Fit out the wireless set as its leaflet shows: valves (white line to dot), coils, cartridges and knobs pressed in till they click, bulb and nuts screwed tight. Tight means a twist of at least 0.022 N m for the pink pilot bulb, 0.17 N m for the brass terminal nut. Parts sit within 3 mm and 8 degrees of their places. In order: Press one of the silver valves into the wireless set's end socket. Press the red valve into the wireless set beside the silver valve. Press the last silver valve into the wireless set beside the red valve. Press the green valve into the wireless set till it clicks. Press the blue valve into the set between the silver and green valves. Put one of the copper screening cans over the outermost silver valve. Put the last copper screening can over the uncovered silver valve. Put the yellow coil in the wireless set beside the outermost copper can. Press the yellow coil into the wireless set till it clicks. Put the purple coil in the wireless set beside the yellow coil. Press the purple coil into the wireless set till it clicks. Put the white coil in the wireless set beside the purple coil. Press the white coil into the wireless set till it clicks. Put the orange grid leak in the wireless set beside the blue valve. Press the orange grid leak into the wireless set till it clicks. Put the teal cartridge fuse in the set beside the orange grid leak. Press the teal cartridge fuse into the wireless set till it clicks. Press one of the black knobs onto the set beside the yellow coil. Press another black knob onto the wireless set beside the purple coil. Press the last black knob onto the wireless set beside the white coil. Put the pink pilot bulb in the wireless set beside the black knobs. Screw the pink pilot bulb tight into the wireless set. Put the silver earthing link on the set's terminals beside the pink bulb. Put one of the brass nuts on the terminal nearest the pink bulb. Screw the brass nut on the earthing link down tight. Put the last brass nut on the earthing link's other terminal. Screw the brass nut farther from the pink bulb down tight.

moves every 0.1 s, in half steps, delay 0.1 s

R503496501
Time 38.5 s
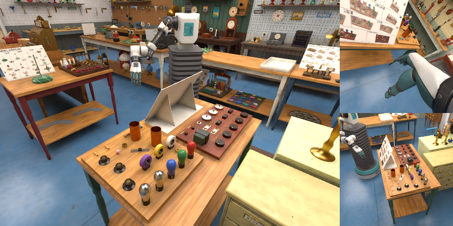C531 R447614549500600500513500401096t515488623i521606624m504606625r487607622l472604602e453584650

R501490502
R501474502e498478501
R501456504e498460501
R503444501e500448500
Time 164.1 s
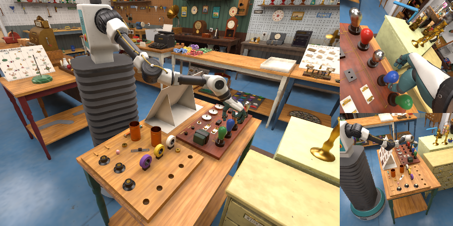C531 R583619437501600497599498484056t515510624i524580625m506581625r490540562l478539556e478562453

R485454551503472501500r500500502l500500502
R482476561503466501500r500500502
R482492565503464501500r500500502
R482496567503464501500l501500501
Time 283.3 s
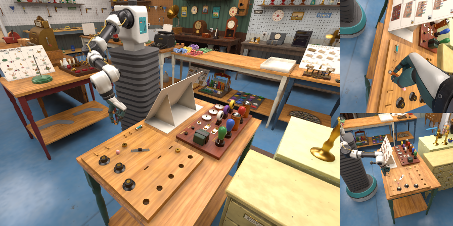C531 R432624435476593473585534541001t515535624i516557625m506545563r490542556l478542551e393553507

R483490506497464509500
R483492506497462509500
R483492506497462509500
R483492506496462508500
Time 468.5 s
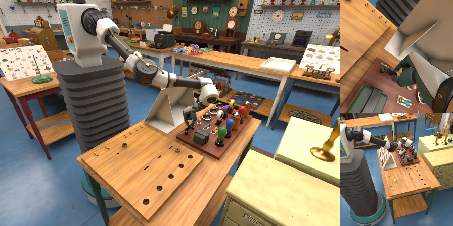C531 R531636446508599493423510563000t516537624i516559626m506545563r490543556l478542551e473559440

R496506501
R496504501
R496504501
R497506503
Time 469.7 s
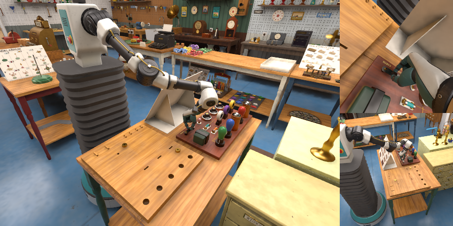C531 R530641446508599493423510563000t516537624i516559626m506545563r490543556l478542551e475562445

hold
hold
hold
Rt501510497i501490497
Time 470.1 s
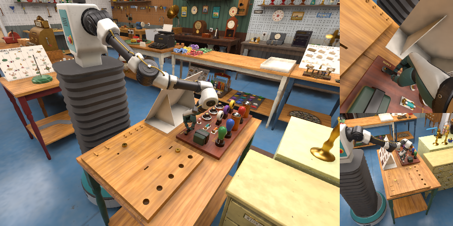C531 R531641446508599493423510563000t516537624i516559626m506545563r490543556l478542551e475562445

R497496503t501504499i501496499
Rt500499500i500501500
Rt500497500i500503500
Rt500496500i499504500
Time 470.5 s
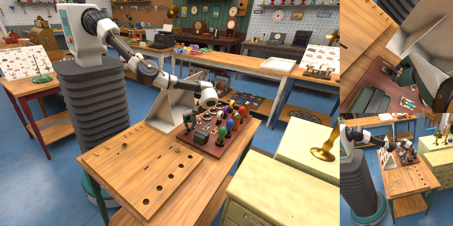C531 R531641446508599493423510563002t516535624i516560626m506545563r490543556l478542551e475562445

Rt500487500i499512500m500498503r500498504l501498502
Rt499489500i499510500m500498504r500499504l500499503
Rm500498505r500498507l500498506
Ri500501500m500500506l500499504
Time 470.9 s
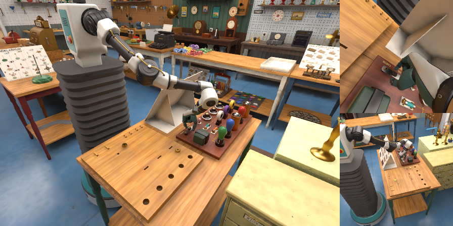C531 R531641446508599493423510563018t515524624i515571626m506543567r490542559l478541554e475562445

Rm500501506r500501503
Rm500500503r500500502l501500502
Rm500500502r500500502
R496494501m500501502l500500502
Rr500499501
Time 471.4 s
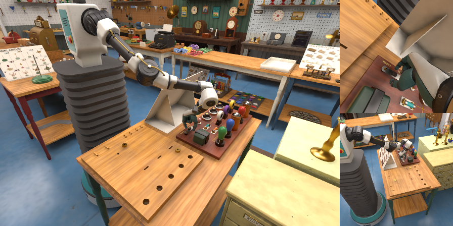C531 R531641446508599493423510563020t515522624i515571626m506543573r490541565l479539559e475562445

R496492501
R496480501
R496464501
R494454500
R494452502
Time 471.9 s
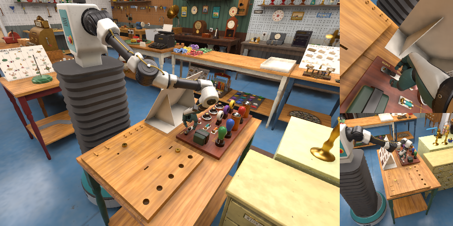C531 R531638446508599493423510563020t515522624i515571626m506544574r490540566l478539559e474561442

R496464501
hold
hold
hold
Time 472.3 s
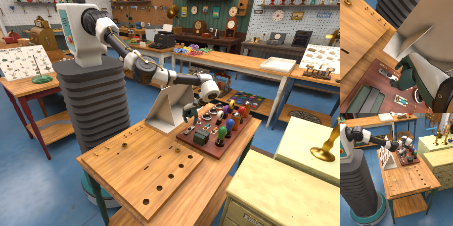C531 R530631446508599493423511563020t515522624i515571626m506544574r490540566l478539559e473557436

B500500498
B499502491
B497505479
B495508467
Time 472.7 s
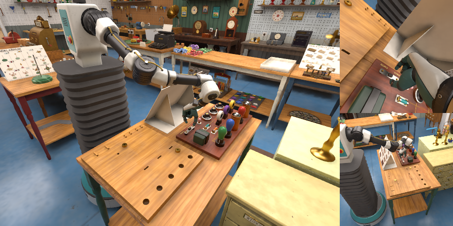C531 R530632444507599493424510564020t515522624i515571626m506544574r490540566l478539559e472557436

B494510456
B493512446
B492514437
B491515431
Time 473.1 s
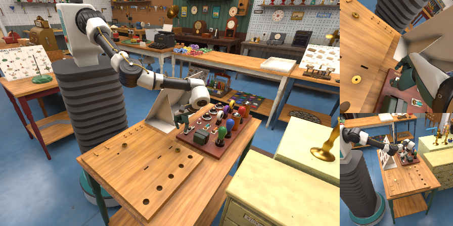C531 R515632428507599492432510573020t515522624i515571626m506544574r490540566l478539559e456557427

B491517427
B490518424
B490518423
B491517424
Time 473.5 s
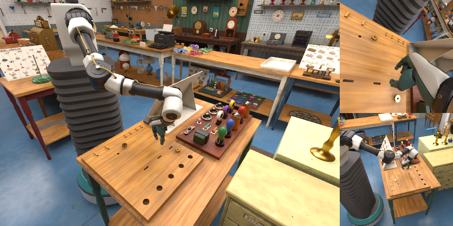C531 R485632405505599491450510586020t515522624i515571626m506544574r490540566l478539559e428557417

R497496503 B491516429
B492514436
B493513443
B494511452
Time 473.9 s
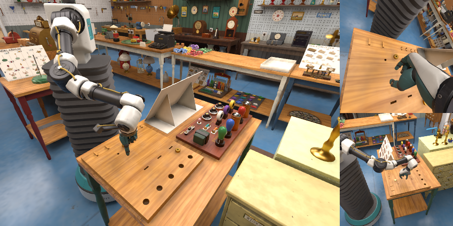C531 R451631390503599490470510595020t515522624i515571626m506544574r490540566l478539559e398557413

B495508463
B496505475
B498503487
hold
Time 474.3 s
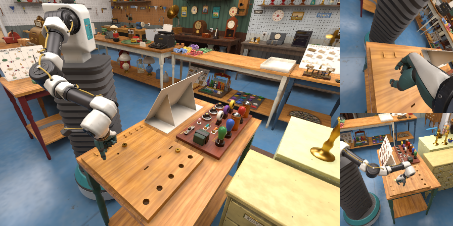C531 R432631384502599490481510598020t515522624i515571626m506544574r490540566l478539559e382557414

hold
hold
hold
hold
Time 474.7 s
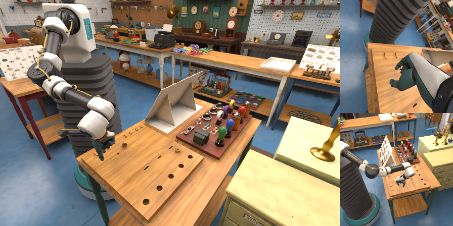C531 R431632384502599490482510598020t515522624i515571626m506544574r490540566l478539559e381557414

R499494509
R511496534503506501500t500496500i500504500
R525496563506512500500
R537498587508514499500
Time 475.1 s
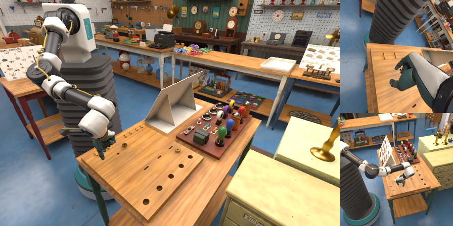C531 R432631386501600490483510598021t515522624i515572626m506544574r490540566l478539559e380557414

R540496594511516501500
R538496589511516501500
R532498576508514499500
R526498559506510500500
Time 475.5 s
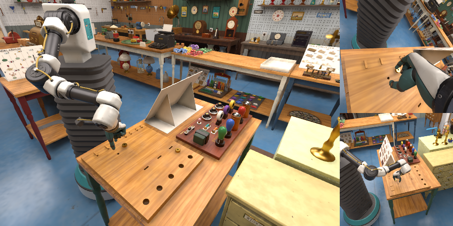C531 R440631403500600497493503600026t515519624i515575626m506544574r490540566l478539559e378559415

R519496544504508501500
R511496526
hold
hold
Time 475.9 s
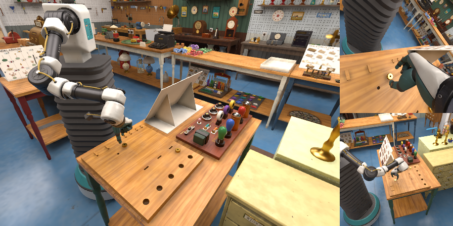C531 R444632413500600500499500600026t515519624i515575626m506544574r490540566l478539559e377562417

hold
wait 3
R501498502
hold
hold
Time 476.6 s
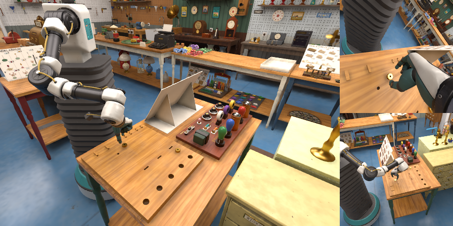C531 R444632413500600500499500600026t515519624i515575626m506544574r490540566l478539559e378562417

hold
R504516505
R509536508
R508546510502502499500
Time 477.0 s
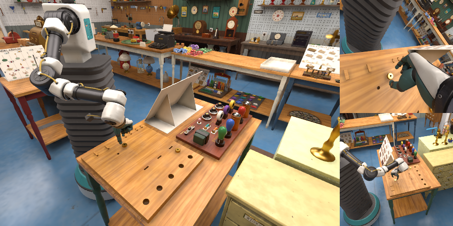C531 R445634413500600500499500600026t515519624i515575626m506544574r490540566l478539559e378563418

R504542507
R501536504499500498500
R501528502
R501514502
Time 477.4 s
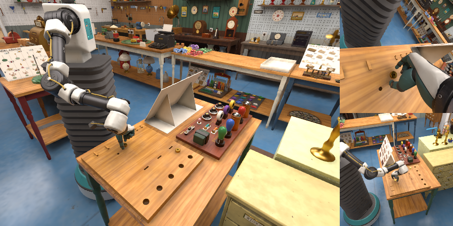C531 R446643413500600501499499600026t515519624i515575626m506544574r490540566l478539559e383569424

hold
R499500503
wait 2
Rt500506500i499494500
hold
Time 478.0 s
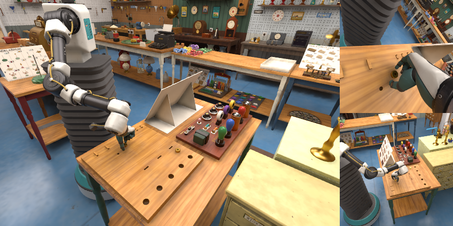C531 R446644414501600501499499600025t515519624i515574626m506544574r490540566l478539559e384570425

R498500501t500506500i500494500
Rt500504500i500492499
Rt500504500
Rt500504500i501492499
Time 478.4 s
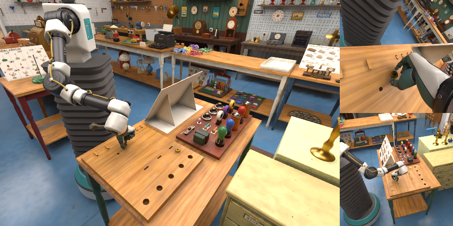C531 R446644414501600501499499600016t515526624i514569626m506544574r490540566l478539559e384570425

Rt500504500i501495500
Rt500504500i500496500
Rt500502500i500499500
Rt501506498i501495498m500500498r500501499l501500499
Rt501510497i501491497m500500497r500500497l501500497
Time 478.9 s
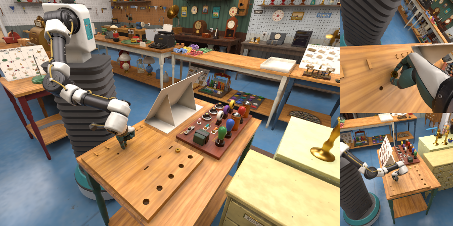C531 R446644413501600500499500600011t515528625i515564626m506544574r490540566l478539559e384570425

Rt501511497i501490497m500500497
Rt501512497m500500497r500500497l501500497
Rm500500497r500500497
R499488503m500500497r500500497l500500498
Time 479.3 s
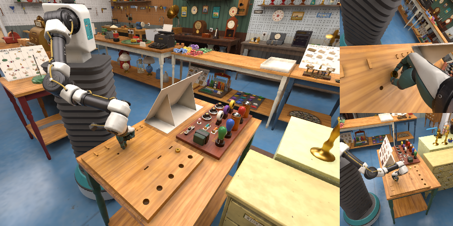C531 R446644413501600500499500600010t515529624i515563625m507544571r490540563l479540556e384570425

R499468503m500500497r500500497l500500498
R497452491500504500500
R490452472500508500500i502490497m500500497r500501497l500501498
R485464456501510502500
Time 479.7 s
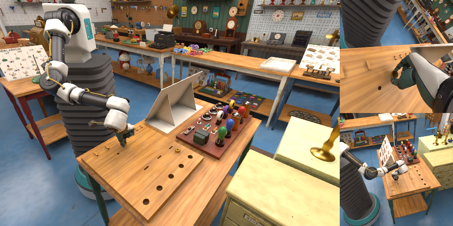C531 R446639413501600500500500600009t515529624i515563625m507544567r490540559l479540554e381567422

R485478450501512502500m500500497l500501498
R489490461500510500500
R493494479t502511497m500501498r499501499l500501499
R497496497
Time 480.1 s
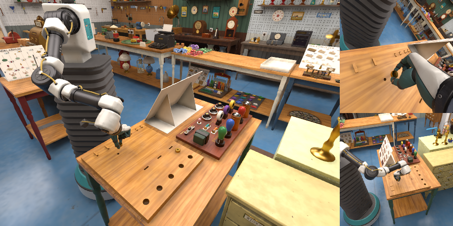C531 R443635404500600500508500600009t515529624i516563625m507544564r490541557l478541551e380562417

hold
Ri501490497r500502499
hold
B504499508
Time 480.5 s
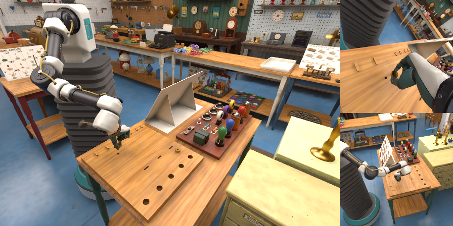C531 R443635403500600500508500600010t515530624i516563625m507545563r490542556l478542551e380561417

B511498521
B518497535
B524497548
B530496559
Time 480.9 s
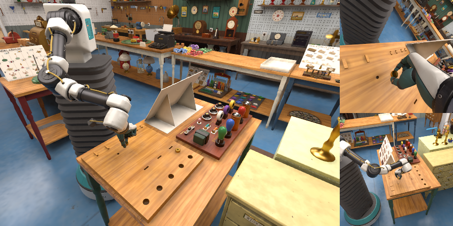C531 R454635407501600500502500600010t515529624i516563625m507545563r490543556l478542551e391562418

B534496566
B536496571
B537496572
B535496569
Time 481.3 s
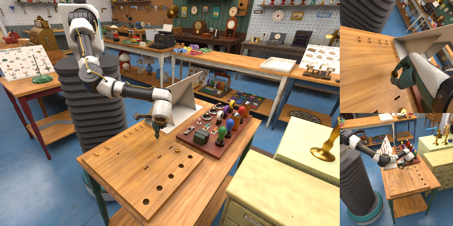C531 R491635426500600500483500598010t515529624i516563625m507545563r490543556l478542551e427561424

B532496563
B527496555
B522497543
B515498530
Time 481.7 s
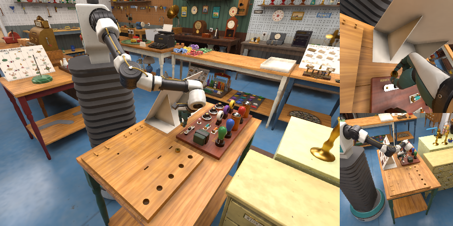C531 R523635451500600500464500593010t515529624i516563625m507545563r490543556l478542551e460561436

B507499514
hold
hold
hold
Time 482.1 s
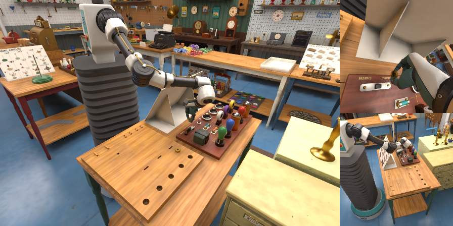C531 R531635459500600500459500591010t515529624i516563625m507545563r490543556l478542551e469561441

hold
hold
hold
hold
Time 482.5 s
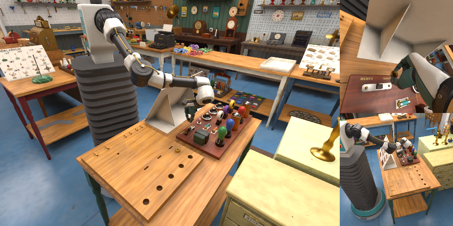C531 R531635459500600500459500591010t515529624i516563625m507545563r490543556l478542551e469561441

hold
R510494486500504500500
R522494472500508500500
R525496468500508500500
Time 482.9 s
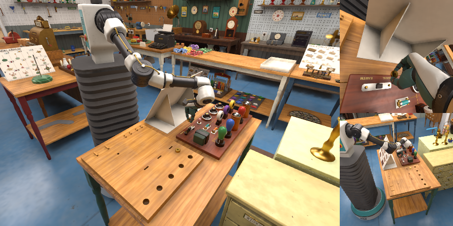C531 R532635458500600500460500592010t515529624i516563625m507545563r490543556l478542551e470561442

R520498477500508500500
R509496489
R501494497
hold
